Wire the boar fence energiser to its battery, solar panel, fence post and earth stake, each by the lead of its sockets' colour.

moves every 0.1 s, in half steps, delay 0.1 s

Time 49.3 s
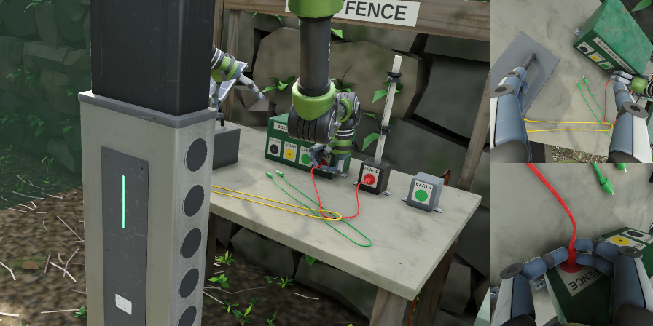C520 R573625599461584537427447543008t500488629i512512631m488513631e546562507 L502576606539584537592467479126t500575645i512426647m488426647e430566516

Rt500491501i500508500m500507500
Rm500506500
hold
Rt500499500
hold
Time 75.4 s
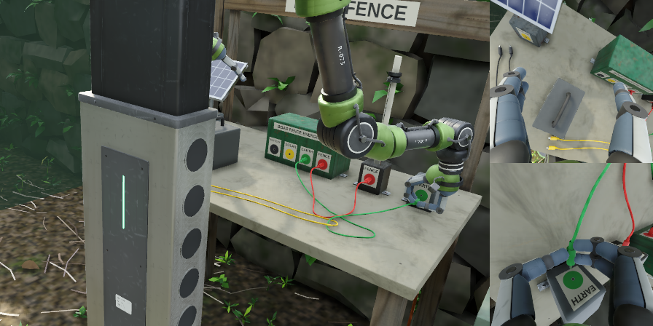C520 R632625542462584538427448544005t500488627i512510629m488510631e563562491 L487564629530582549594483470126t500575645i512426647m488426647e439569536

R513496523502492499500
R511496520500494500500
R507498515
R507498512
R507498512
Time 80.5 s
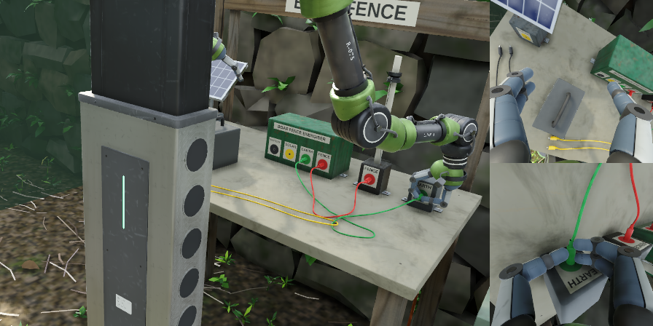C520 R638624550460585535425448540006t500487628i512511631m488511632e571558496 L487564629530582549594483470110t500564646i512437647m488437647e439569536

Rt500491501i500508500m500510500 Lt500489500i500511500m500511500
Rm500508499 Lt500489500i500511500m500511500
Rt500495500 Lt500489498i500511497m500511497
Rt500499500m500502499 Lt500489493i500511492m500511492
Lt500488488i500512487m500512487
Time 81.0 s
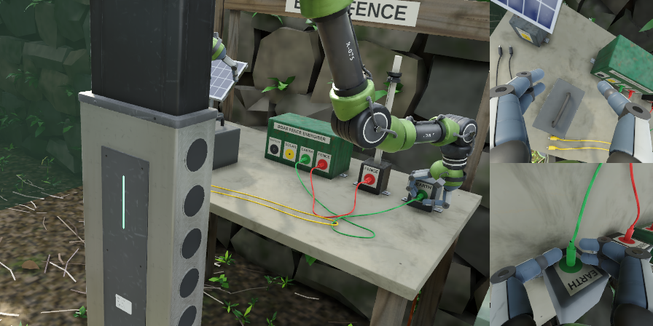C520 R637624550460585535425448540025t500478629i512520631m488521631e571558496 L487564629530582549594483470072t500546645i512456645m488456645e439569536

Lt500488486i500512487m500512487
Lt500489490i500511491m500511491
Lt500490495i500510496m500510496
Lt500491498i500509499m500509499
Li500505500m500505500
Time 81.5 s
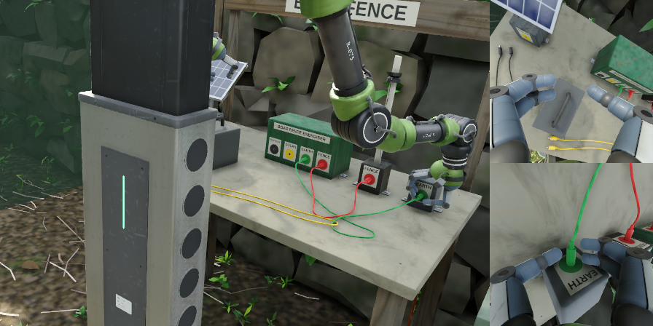C520 R637624550460585535425448540025t500479629i512520631m488521631e571558496 L487564629530582549594483470037t500528630i512474631m488474631e439569536

Lt500499500i500501500m500501500
Lt500494497i500504498m500504498
Lt500498500i500502500m500502500
Lt500495498i500504499m500504499
Lt500501501i500500501m500500501
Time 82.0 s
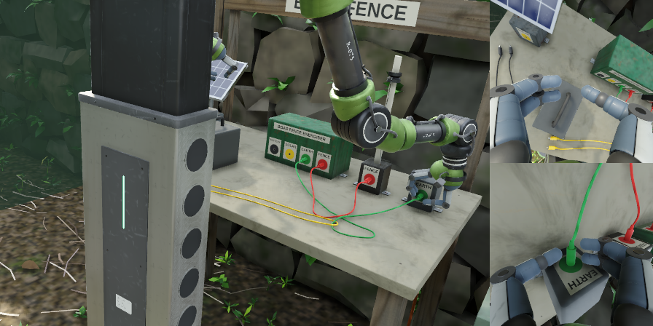C520 R637624550460585535425448540025t500479629i512520631m488521631e571558496 L487564629530582549594483470023t500520628i512480630m488480630e439569536

R499494496 L497496497504502502500t500501501
R498484491 L497492497507506505500
R496470483502502499500 L496486495512512508500
R493458475504506499500 L496480495517518512500
R485450466506510498500 L495474494525522515500
R477444459507514496500 L492470494530526517500
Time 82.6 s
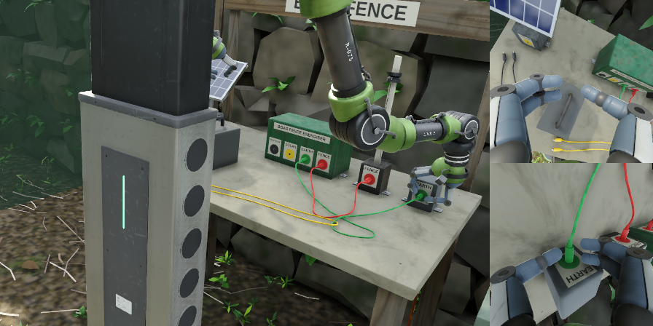C520 R637620547461584537425448541025t500479629i512520631m488521631e568560494 L487562628530580553592491463025t500522629i512479631m488479631e439569536

R466444453509518495500 L492472494532530520500
R460444450512520496500 L492474494535532523500
R453448448513522494500 L493478495536534525500
R450450448513522494500 L493482495538536528500
R447454448513522494500 L492492499540538530500
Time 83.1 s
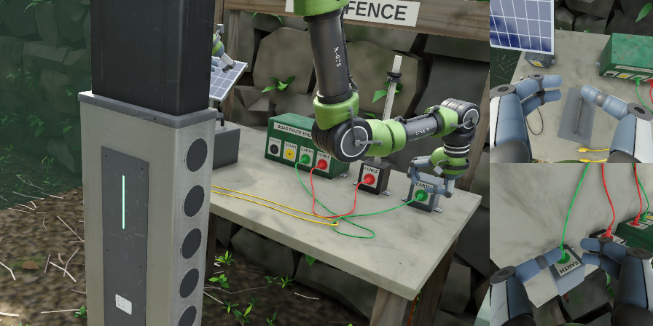C520 R631609538470583548429447547025t500479629i512520631m488521631e554566485 L486557628531570564582515444025t500522629i512479631m488479631e439569536

R444456447513522494500 L490502503539542532500
R443462449513524494500 L488516510538544534500
R442466452513522494500 L484528515538544534500
R442470454513522494500 L479542522536544535500
R446474456513522494500 L474556529533546537500
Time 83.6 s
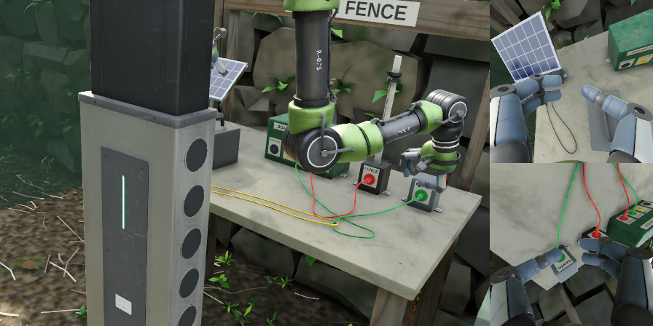C520 R620601528483579559435446553025t500479629i512520631m488521631e537569477 L484559630536559572556548433025t500522629i512479631m488479631e438569534

R449480459513520494500 L468564534532546539500
R452484464512518496500 L465570539530548540500
R460490470509514495500 L459574541526548541500
R471498477506510498500 L454574542524550542500
R480502485 L452574542520550543500
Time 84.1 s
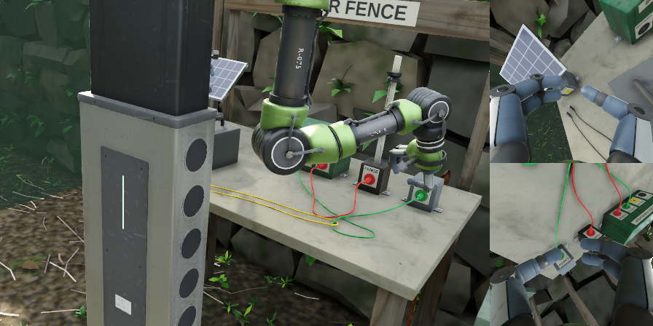C520 R611598521493574566440444557025t500479629i512520631m488521631e524568474 L478571637544555572521571433025t500522629i512479631m488479631e438569534

R490504490 L449572542517550543500
R493504495 L446568541513552544500
L443564544510552544500
R497502497 L442560542507552543500
L440556544504552543500
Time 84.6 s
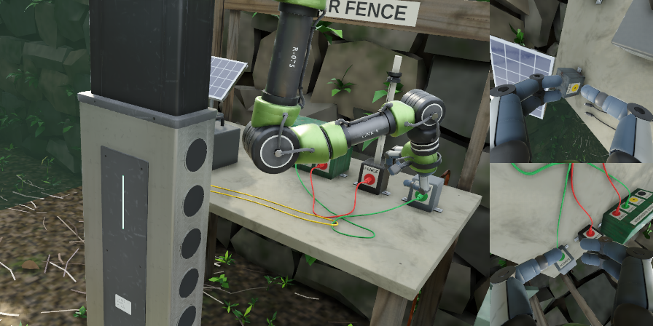C520 R609598520495573568441443557025t500479629i512520631m488521631e520568473 L467587646551562559471578444025t500522629i512479631m488479631e439568544

L441552545503552544500
L441550548498552545500
L442548550497552547500
L445544553495552545500
L450542556495550545500
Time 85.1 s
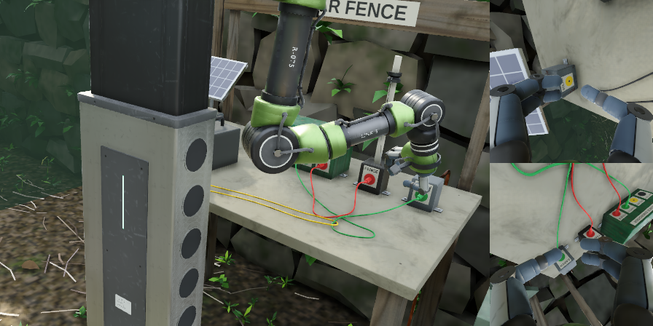C520 R609598520495574568441443557025t500479629i512520631m488521631e520568473 L455598656548577541432563462025t500522629i512479631m488479631e439566558

L454542558495550545500
L460542558493548545500
L466542559493546545500
L473542556493542542500
L481544549494540541500
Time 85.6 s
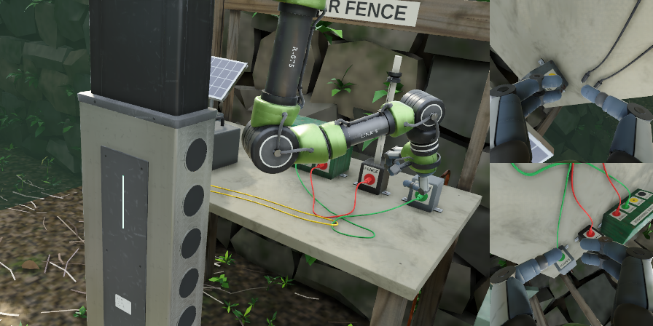C520 R609598520495574568441443557025t500479629i512520631m488521631e520568473 L447607667535590524409539486025t500522629i512479631m488479631e440562570

L490546542493536539500
L496548537495534538500
L504546530494530533500
L508544522494526531500
L509538514496520527500
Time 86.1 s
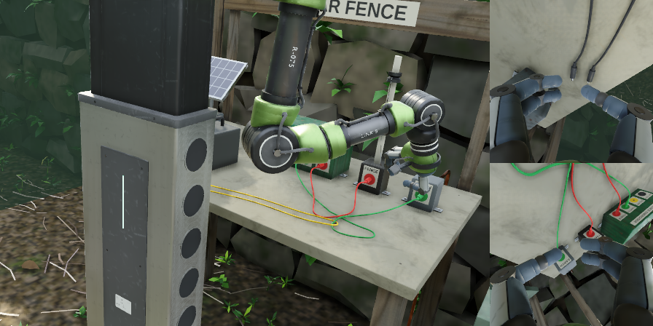C520 R609598520495574568441443557025t500479629i512520631m488521631e520568473 L445618676513599511401512511025t500522629i512479631m488479631e445555583

L506532508496514521500
L505522503499510514500
hold
hold
hold
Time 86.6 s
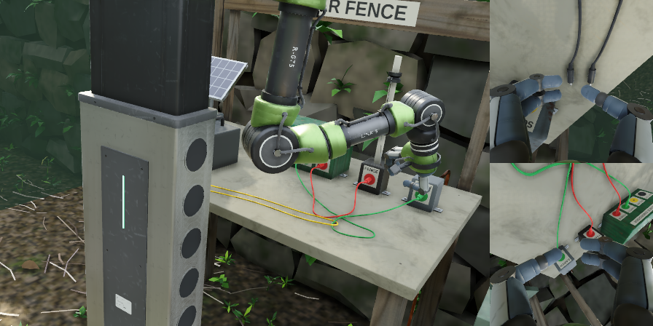C520 R609598520495574568441443557025t500479629i512520631m488521631e520568473 L445623678502600508402501519025t500522629i512479631m488479631e447553585

hold
hold
hold
hold
R500500497
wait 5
L503514497500490500500
L505530496500482500500
L506542495500478500500
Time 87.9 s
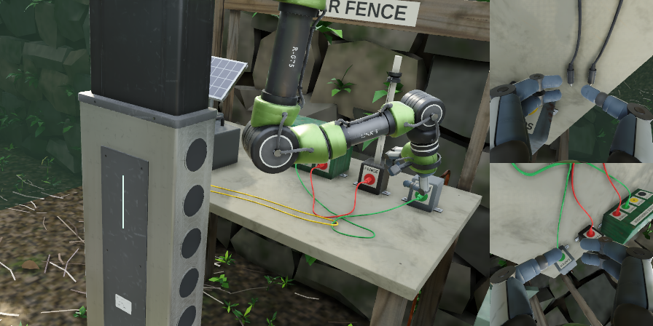C520 R609599520495574568441443557025t500479629i512520631m488521631e520568473 L446624678502600509401500517025t500522629i512479631m488479631e448553586

L507546496500480500500
L505544496
L503538497
L500530497
L500520497
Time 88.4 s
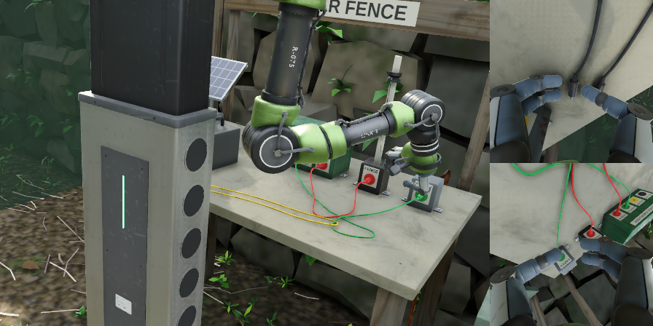C520 R609599520495574568441443557025t500479629i512520631m488521631e520568473 L447633677501600508400500507025t500522629i512479631m488479631e449549591

L500512497
hold
hold
hold
hold
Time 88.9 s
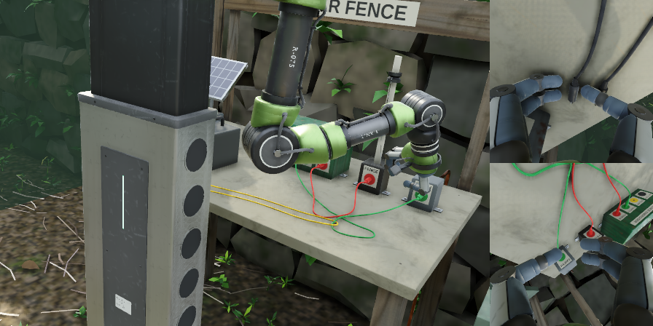C520 R609599519495573568441443557025t500479629i512520631m488521631e520568473 L447634677500600509400500507025t500522628i512480630m488479631e449548592

R500498500 Lt500497502i500504501m500504500
Lt500496501m500505500
Li500505501m500505500
Lt500496501i500505500m500505500
Lt500496501i500505500m500505500
Lt500496501i500505500m500505500
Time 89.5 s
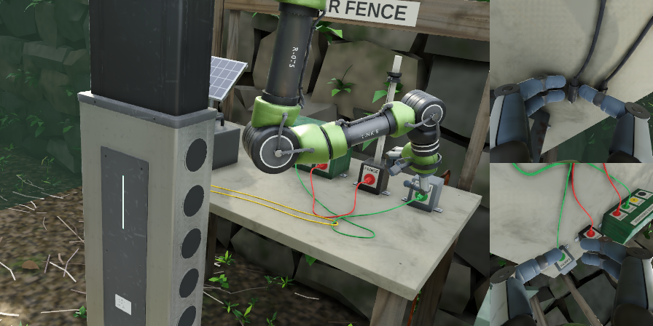C520 R609598519495573568441443557025t500479629i512520631m488521631e520568473 L447634678500600509400500507015t500517629i512485630m488485631e449548592

Lt500496501i500504501m500505500
Lt500499501i500504500m500503499
Lt500501501i500500501m500501499
Lt500498499i500501499m500503498
Lt500495497i500503498m500504497
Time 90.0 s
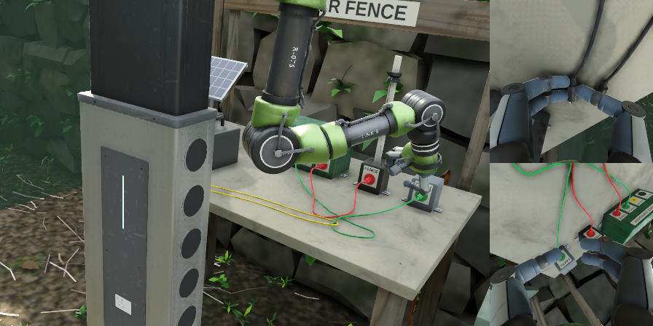C520 R609598519495573568441443557025t500479629i512520631m488521631e520568473 L447634678500600509400500507009t500515629i512490630m488489631e449548592

L499508496t500494497m500505497
hold
Li500503499
L499506496500500500500
Lt500496499
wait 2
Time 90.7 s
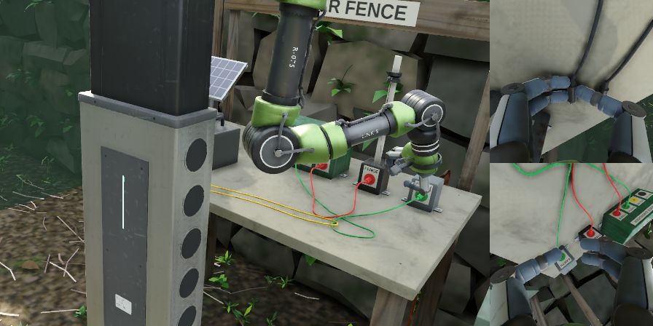C520 R609598519495573568441443557025t500479629i512520631m488521631e520568473 L447635678500600509400500507006t500513627i512490629m488490630e449548592

L499494496500502500500t500493497i500505498m500507497
L499482496501506502500t500491495i500507497m500508496
L502464493501510502500
L510444490503514503500t500491495i500508497m500508496
L528432477504518502500
L548430464504522502500
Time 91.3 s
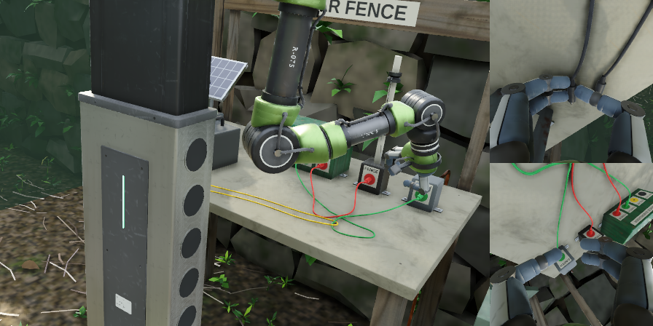C520 R609598520495574567441443557025t500479629i512520631m488521631e520568473 L448629677500600510401499513005t500513627i512490630m488490630e449553586

L574434448504524502500i500508496m500509496
L593442437503526500500
L605450430502528499500
L610456426500528497500
L613462423497528497500
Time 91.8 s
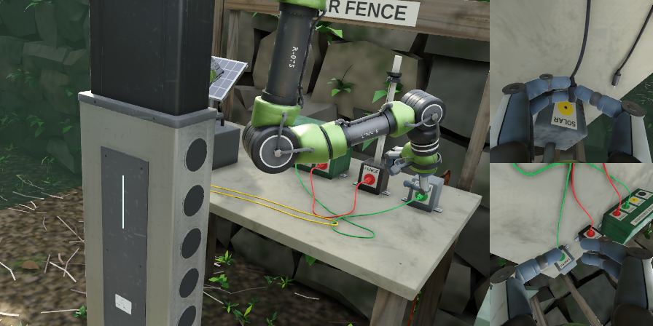C520 R609598520495574568441443557025t500479629i512520631m488521631e520568473 L464617666501599512405497530005t500513627i512491630m488490631e452560571

L613466423497526497500
L613470420496526498500
L613472420495526497500
L612476419495526497500
L611480417493526495500
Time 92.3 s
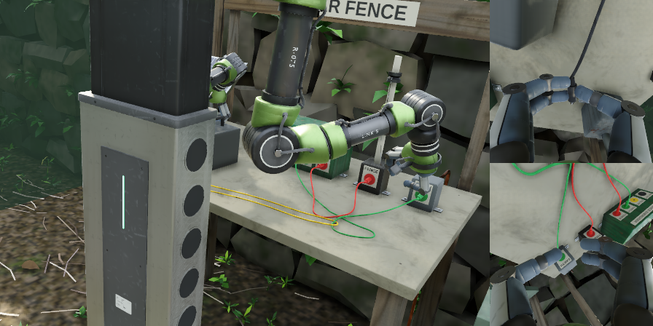C520 R609598520495574568441443557025t500479629i512520631m488521631e520568473 L487611651504599510412499547005t500513627i512491630m488490631e456563563

L610488413493526495500
L607496410492524496500
L602508407492524496500
L598520405492522496500
L591534403491522495500
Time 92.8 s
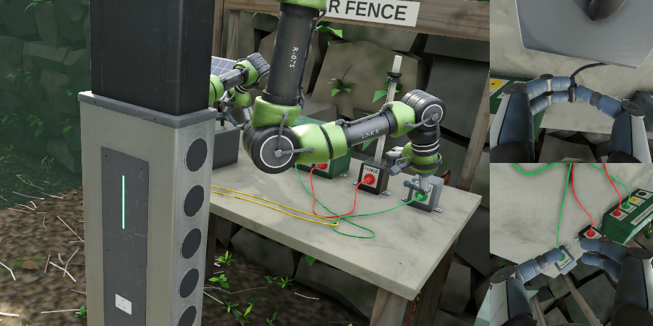C520 R609598520495574568441443557025t500479629i512520631m488521631e520568473 L510610633508600504421504561005t500513627i512491630m488490631e461563557

L582544405489520496500
L570552422488516492500
L558556445490512490500
L542550476491506486500
L530542502493502485500
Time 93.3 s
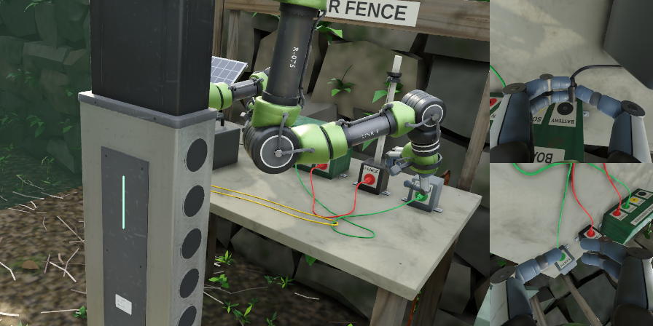C520 R609599519495574568441443557025t500479629i512520631m488521631e520568473 L525619617512599496429511570005t500513627i512491630m488490631e463563554

L519530513495500484500
L514520514496498485500
L508512509
L504504505499500496500
hold
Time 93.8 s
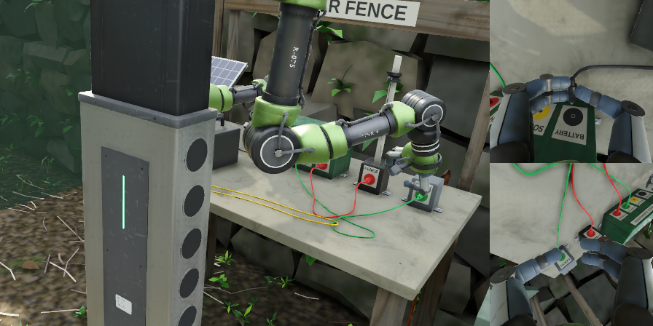C520 R609599520495574568441443557025t500479629i512520631m488521631e520568473 L529625619521598493431520569005t500513627i512491630m488490631e464563556

hold
hold
hold
L497500500
L494500499
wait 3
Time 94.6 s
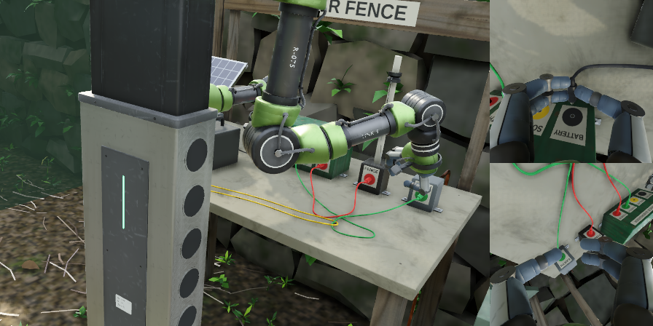C520 R609599519495574568441443557025t500479629i512520631m488521631e520568473 L529625619521598493431520569005t500513627i512491630m488490631e464563556

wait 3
L506498508498494501500
L513496515498488501500
L519496523497484503500
L520496525497484503500
L516498520498488501500
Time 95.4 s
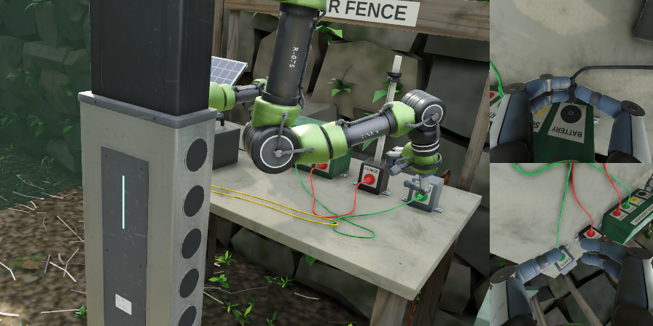C520 R609599519495574568441443557025t500479629i512520631m488521631e520568473 L531625622520598493427520565005t500513627i512491630m488490631e468560559

L511498514
L509498514
L507498512
L509498514
L509498514
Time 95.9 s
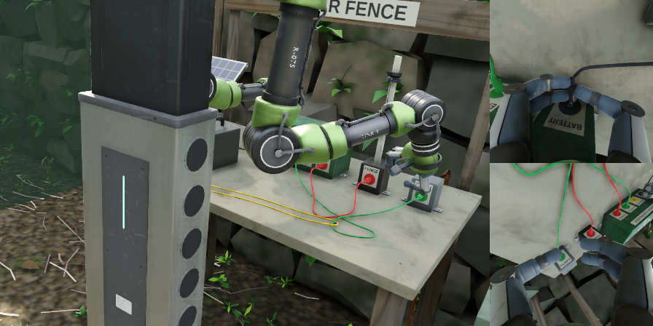C520 R609598519495573568441443557025t500479629i512520631m488521631e520568473 L534625625520598493424520562005t500513627i512491630m488490631e471558562

L506498511
hold
hold
hold
L502498509t500488493i500510494m500512493
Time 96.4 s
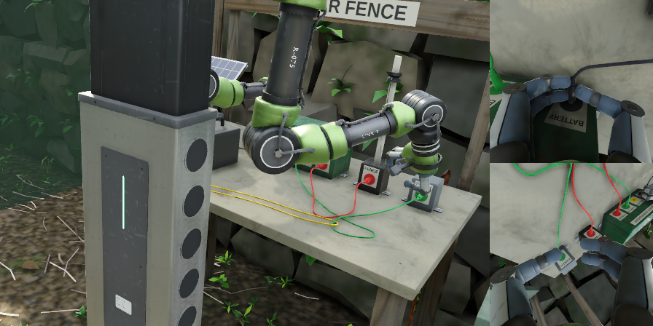C520 R609598519495573568441443557025t500479629i512520631m488521631e520568473 L535625626520598493424520562005t500512627i512491630m488490631e472558563

L504498512497500500500t500482486i500515490m500517488
L507498515t500480484i500517488m500519487
L508496516498500501500t500481485
L510496518498500501500
L511496520t500482487
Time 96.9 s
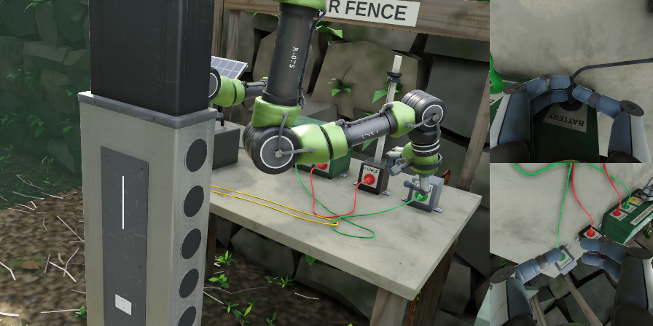C520 R609598519495573568441443557025t500479629i512520631m488521631e520568473 L536625627519598491424520562003t500510625i512490630m488490631e474556565

hold
L507496515502498499500
hold
hold
hold
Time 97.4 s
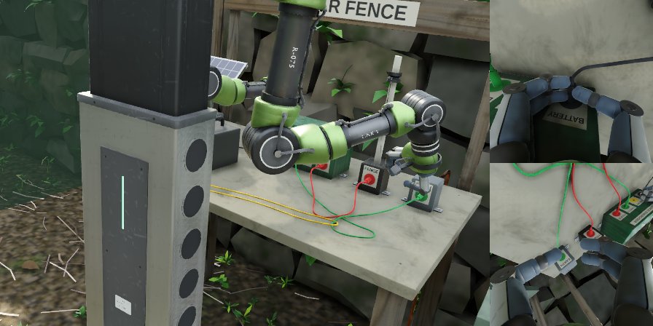C520 R609598519495573568441443557025t500479629i512520631m488521631e520568473 L536625627519598492424520562003t500510625i512490630m488490631e474556565

L502496509t500484489i500517489m500518488
L497496503t500487492i500514491m500516490
L496496498t500490495i500511494m500513493
L495498497t500493497i500508495m500510494
Lt500496500i500506497m500507496
Lt500497500i500504497m500506496
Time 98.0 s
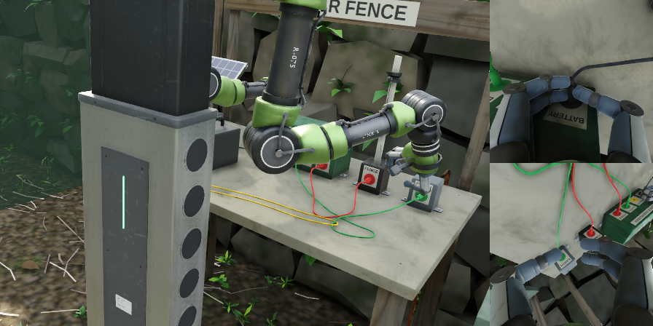C520 R610599520495574568441443557025t500479629i512520631m488521631e520568473 L536625627520598492424520562004t500511626i512490630m488489631e473557564

Lt500498500i500504498m500506497
Lt500498500i500503498m500505497
Lt500499500
hold
Lt500499500i500501499m500502499
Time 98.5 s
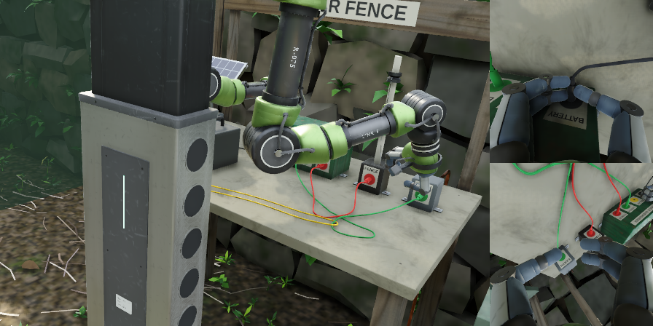C520 R609599520495573568441443557025t500479629i512520631m488521631e520568473 L536625627520598492424520561005t500512627i512490631m488489631e473557564

Lt500499500i500501500m500501500
Lt500501500i500498500m500499500
Lt500503500i500497500m500497500
Lt500504500i500496500m500496500
Lt500509501i500491500m500491499
Lt500507501m500493499
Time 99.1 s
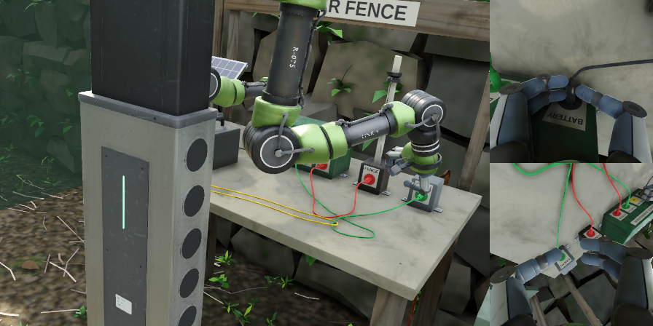C520 R609599519495574568441443557025t500479629i512520631m488521631e520568473 L535625627519598492424520561015t500517628i512485631m488484632e473557564

Lt500504501
Lt500501501
Lt500501501
L496494498502500499500
L495486497505500493500
L488476492510500490500
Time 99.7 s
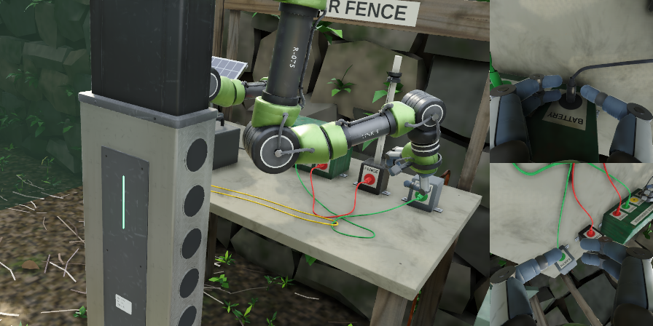C520 R609599519495574568441443557025t500479629i512520631m488521631e520568473 L535625627520598492424520561025t500521629i512479631m488479631e473557564

L483466485514498486500m500501500
L475454479517496483500
L469440471521494478500
L466428468522490477500
L466420468525488477500
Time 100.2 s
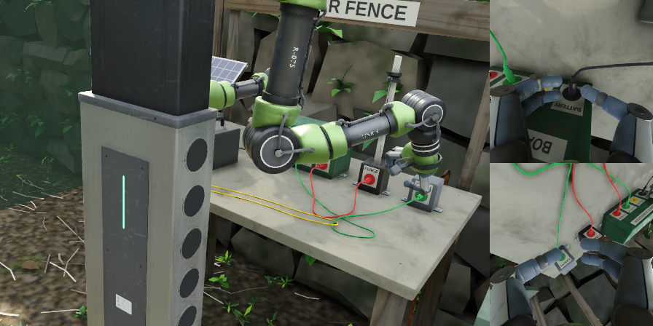C520 R609599519495573568441443557025t500479629i512520631m488521631e520568473 L532616624531595504425522562025t500522629i512479631m488480631e461564553

L469414474524486478500
L473410483524484478500
L482408497521480478500
L490408510519478479500
L502408527519476479500
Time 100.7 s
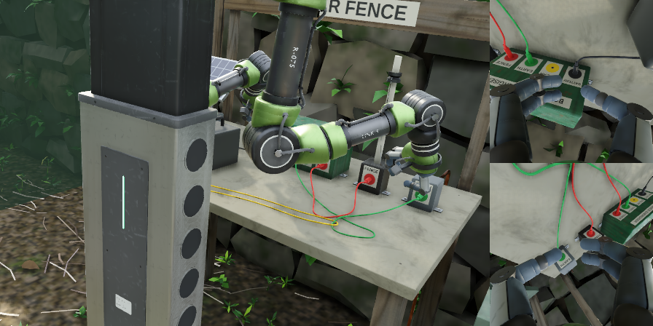C520 R609598519495573568441443557025t500479629i512520631m488521631e520568473 L527598621543587523421524557025t500522629i512479631m488480631e452567545

L511408542518474480500
L522410562516472482500
L533412579515472483500
L545416593513472487500
L552422602510472490500
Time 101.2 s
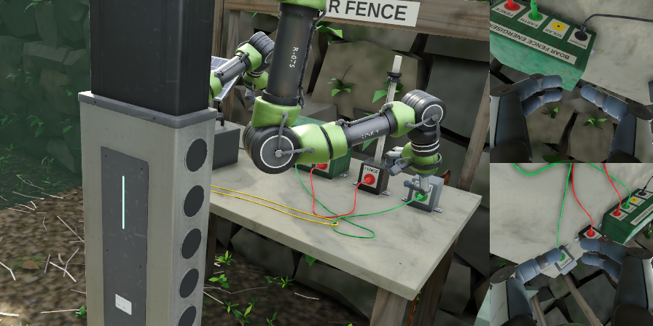C520 R609599519495574568441443557025t500479629i512520631m488521631e520568473 L531580632548578541415529545025t500522629i512479631m488480631e460565552

L559430610506472495500
L562436614502474499500
L561444613498476504500
L559454607496480508500
L550464593493484511500
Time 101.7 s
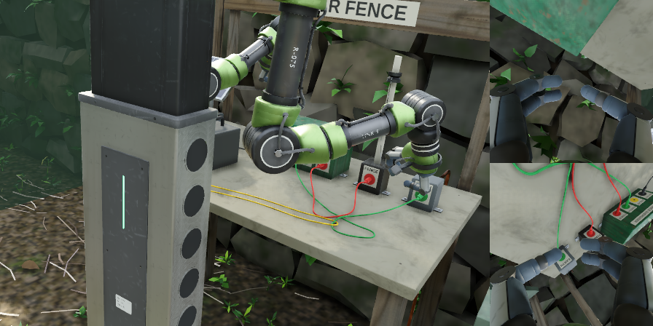C520 R609599520495574568441443557025t500479629i512520631m488521631e520568473 L543567655541576551409529529025t500522629i512479631m488480631e479552570

L542474574492488512500
L530484553490492510500
L517492533494496508500
L507498518
L501500507497500503500
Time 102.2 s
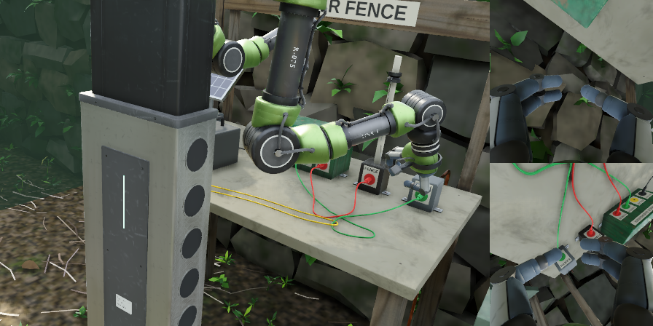C520 R609599520495574568441443557025t500479629i512520631m488521631e520568473 L551564668531581549405524522025t500522629i512479631m488480631e489539581

hold
hold
hold
hold
hold
B498506500
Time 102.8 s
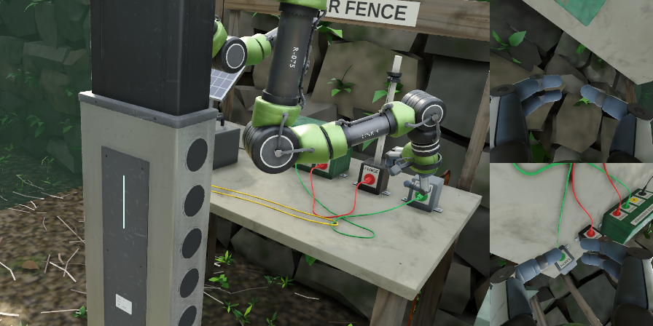C520 R609599519495574568441443557025t500479629i512520631m488521631e520568473 L551564669531582548405523521025t500522629i512479631m488480631e489538582

B494516500
B490528500
L486496501 B487538501
B484547501
B481553501
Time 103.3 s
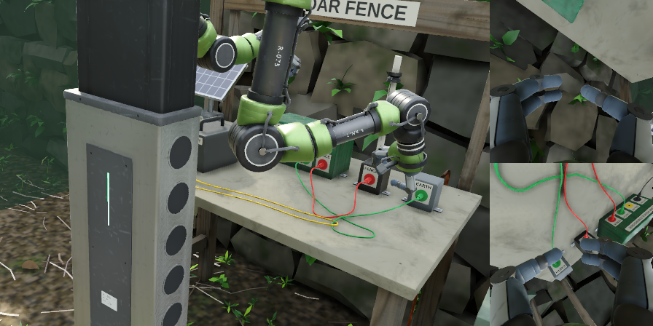C520 R596599523494573568441443557025t500479629i512520631m488521631e502568477 L537564672530582548405523521025t500522629i512479631m488480631e472539586

B480557500
B479559500
B479560500
B479558501
B481554501
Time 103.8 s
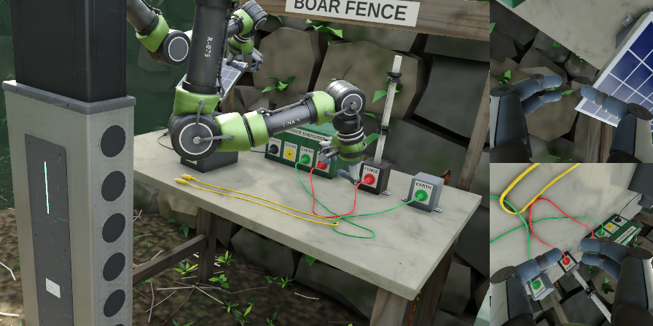C520 R562599530494573568441443557025t500479629i512520631m488521631e469568484 L503564680531582548405523521025t500522629i512479631m488480631e439538593

B483547501
B486539500
B489530500
B493519500
B497508500
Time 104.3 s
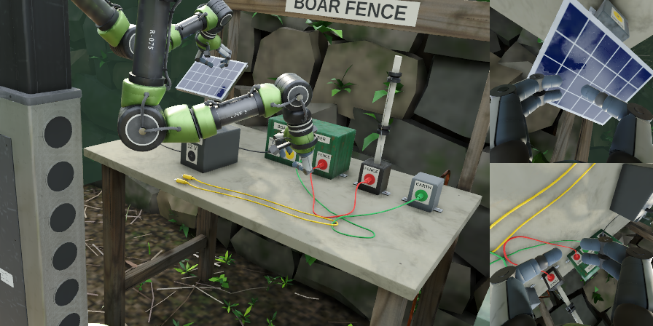C520 R538598536495574567440444557025t500479629i512520631m488521631e449568489 L479564685531582548405523521025t500522629i512479631m488480631e418538597

hold
hold
hold
hold
hold
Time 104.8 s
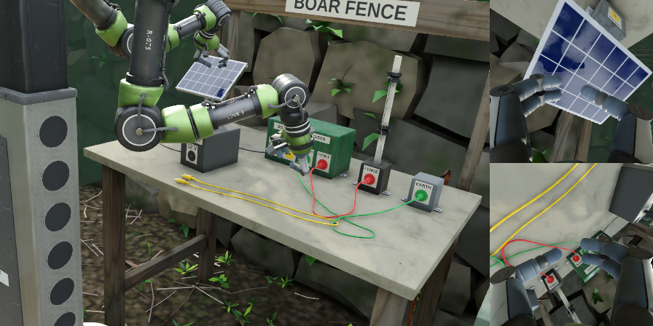C520 R539599536494573568441443557025t500479629i512520631m488521631e449568489 L480564685530582548405523521025t500522629i512479631m488480631e418538597

hold
hold
hold
hold
R499500498
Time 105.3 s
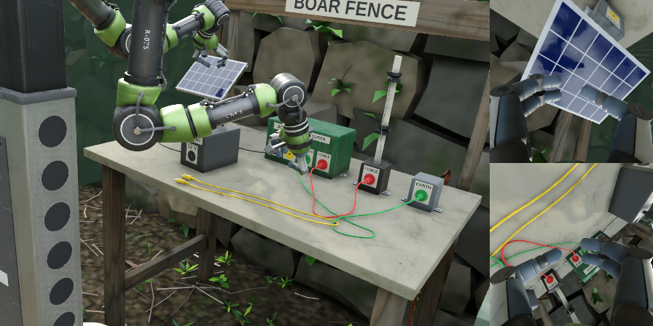C520 R538598536494574568440443557025t500479629i512520631m488521631e449568489 L478564685531582548405523521025t500522629i512479631m488480631e418538598

R496506498e503508500 L496496498e503504503
R496514498e502516499 Le504510505
R497524500e503528500 Le505518506
R499534498e503536500 Le509524508
R499542498e503544500 Le510528510
